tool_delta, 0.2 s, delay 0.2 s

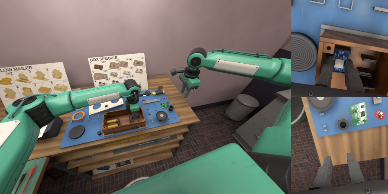R 222 396 437, -1 100 0, -24 -1 97, 27. L -69 529 392, 0 100 -1, 24 -1 -97, 22. Base. Camera 577, 0 70 72, 100 0 0

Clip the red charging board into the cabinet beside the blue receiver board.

R506517515500500531507 L499500473 B500500500
